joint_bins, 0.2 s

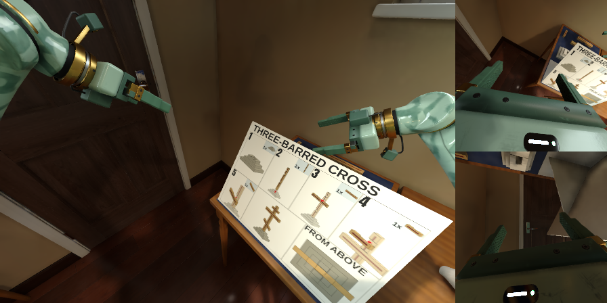R joints 52 49 -18 99 -115 90 -71, 574 -252 240, 42 71 -57, -90 39 -18, 110. L joints 80 50 -34 117 112 -110 -118, 535 206 354, 58 -40 -71, -51 -86 8, 110. Torso joints 280. Base. Camera 175 3 523, 75 3 -66, 4 -100 0

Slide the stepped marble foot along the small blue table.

121 117 119 121 110 112 146 255 128 128 128 128 128 128 128 255 128 128 128 128
